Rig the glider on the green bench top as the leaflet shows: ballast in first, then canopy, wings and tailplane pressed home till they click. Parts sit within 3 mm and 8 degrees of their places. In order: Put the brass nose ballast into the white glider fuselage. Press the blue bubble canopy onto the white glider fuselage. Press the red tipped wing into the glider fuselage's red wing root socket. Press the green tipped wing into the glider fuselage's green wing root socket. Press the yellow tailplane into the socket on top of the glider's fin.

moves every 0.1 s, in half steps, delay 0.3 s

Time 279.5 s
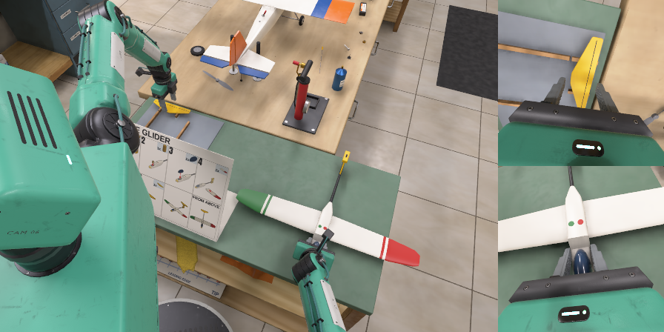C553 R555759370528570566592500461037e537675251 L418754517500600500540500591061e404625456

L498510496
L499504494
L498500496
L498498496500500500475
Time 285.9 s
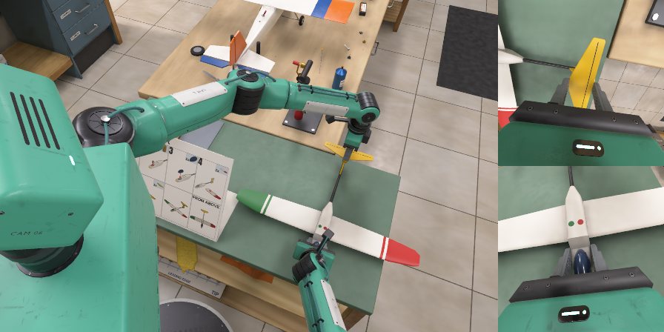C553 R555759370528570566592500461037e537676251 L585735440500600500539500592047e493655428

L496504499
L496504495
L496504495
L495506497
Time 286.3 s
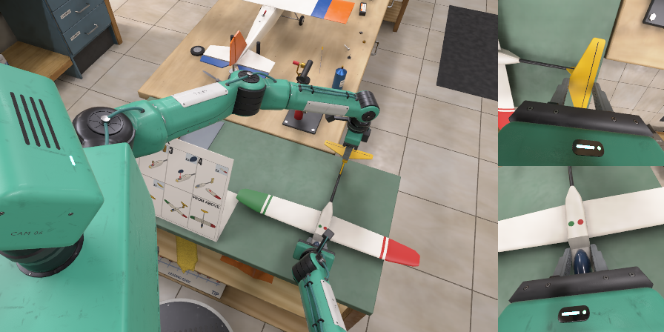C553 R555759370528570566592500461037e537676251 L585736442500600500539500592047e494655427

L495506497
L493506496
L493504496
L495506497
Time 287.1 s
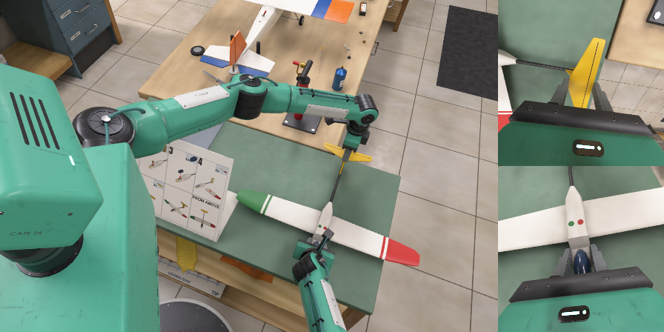C553 R555759370528570566592500461037e537675251 L585739442500600500539500592047e495657426

L495508497
R499500497 L495498497
hold
hold
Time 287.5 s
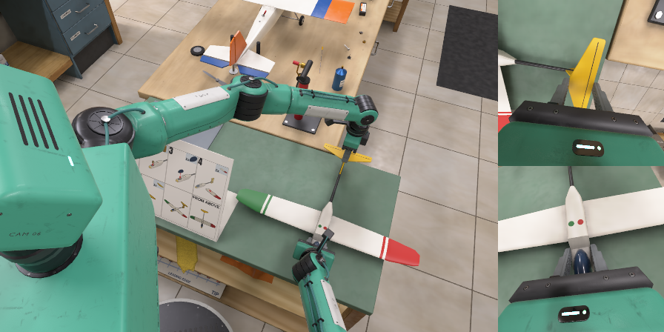C553 R555759370528570566592500461037e537675251 L585740442500600500539500592047e495658425

hold
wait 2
L494496494
L494494494
hold
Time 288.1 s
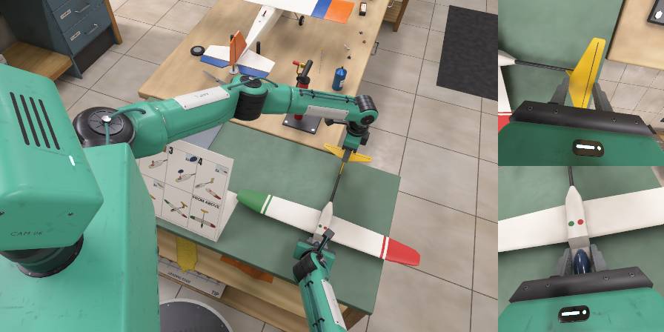C553 R556759370527570566592500462037e538675251 L585740442500600500539500592047e495658425

R497500498 L495494497
hold
hold
L494498494499500502500
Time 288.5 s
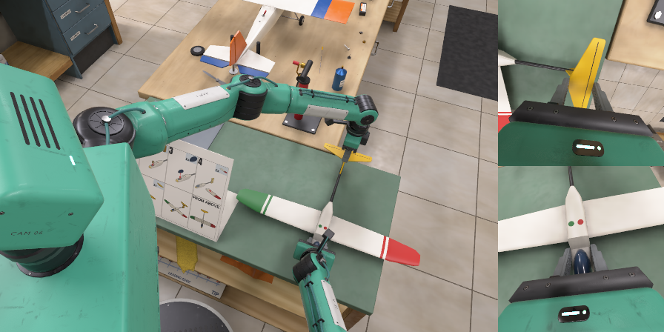C553 R556759370528570566592500462037e537675251 L585740442500600500539500592047e495657426

R496500495500500500528 L494500494499500502515
L494500494500500500514
L493498496500500500500
hold
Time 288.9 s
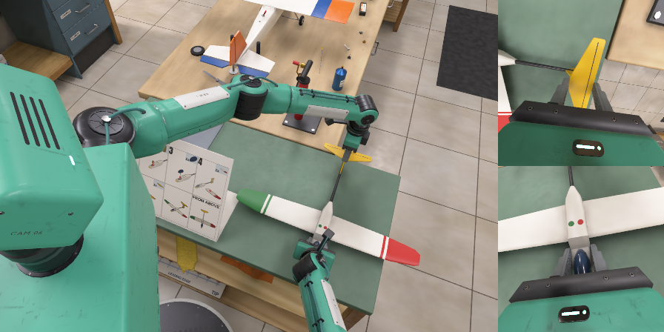C553 R556759370528570566592500462038e537676251 L586740442500600500539500592047e495657425

L496498495
hold
hold
hold
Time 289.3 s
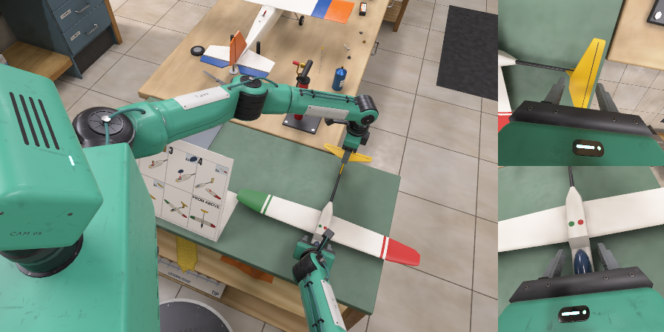C553 R556759370528570566592500462065e537675250 L585740442500600500539500592061e495658425

R493486486 L493480496
R489470473 L493460496
R482446457 L494432494
R477426451 L493414488
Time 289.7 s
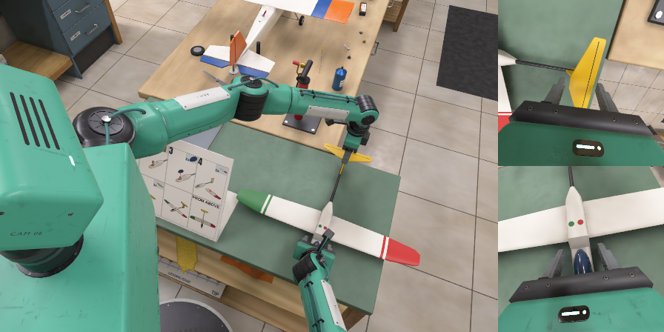C553 R555759370528570566592500462065e537676250 L585740442500600500539500592061e495658425

R481412456 L488406475
R486410470 L484414466e492468516
R490428482 L485438469e502472508
R494452491 L489460476e506486499
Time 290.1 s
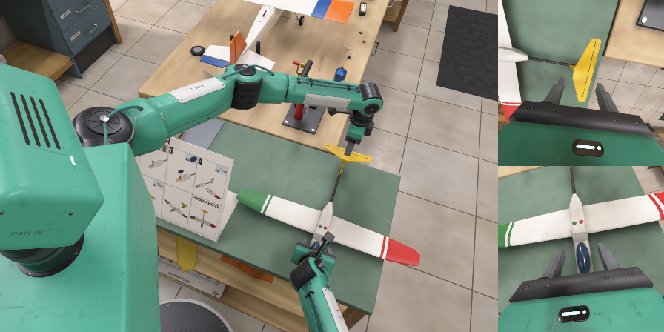C553 R552746361528570566592500461065e542670241 L585725441500600500539500592061e492652430

R498478496 L493480486
hold
hold
hold
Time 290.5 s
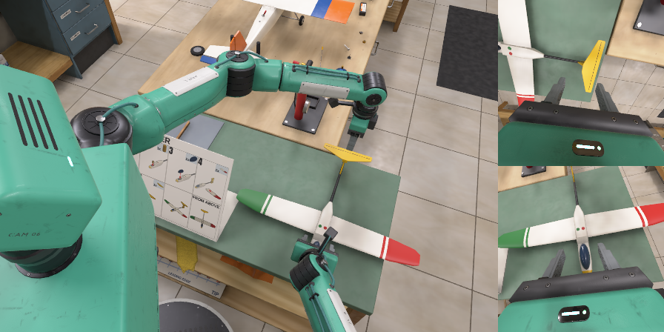C553 R550732358528570566592500461065e546659235 L583713435500600500539500592061e488646436

hold
hold
L498500496
hold
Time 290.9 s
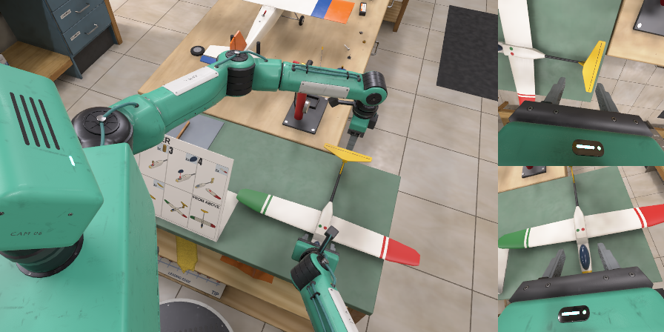C553 R551732358528570566592500462065e546658235 L582712435500600500539500592061e488646436

hold
hold
hold
hold
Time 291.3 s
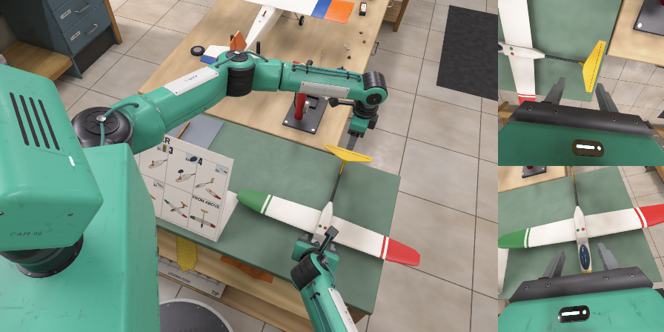C553 R551732358528570566592500462065e546658235 L583712435500600500539500592061e488646436

hold
hold
hold
hold
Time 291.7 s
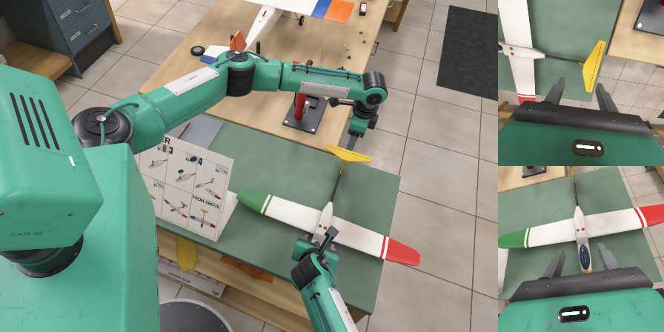C553 R551732358528570566592500462065e546658235 L583713435500600500539500592061e488646436

done
